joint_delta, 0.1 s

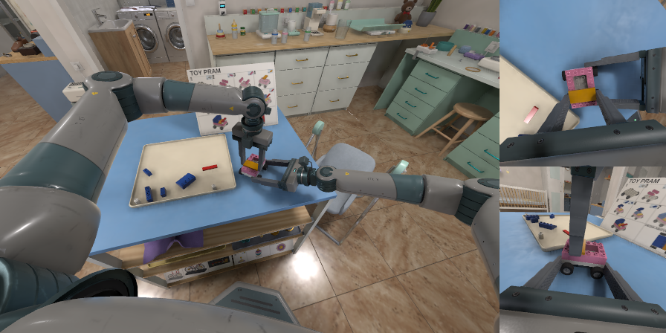R joints 70 35 -104 103 -29 0 -84, 595 67 821, 25 91 -34, 96 -27 0, 95. L joints 90 28 -97 104 -92 83 60, 583 101 865, 0 0 -100, -27 -96 0, 63. Torso joints 656. Base. Head 12 49. Camera 131 15 1378, 64 13 -75, 20 -98 0

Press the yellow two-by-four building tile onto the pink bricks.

R502500497501500499500490 L500501500501501501500515 B500500500
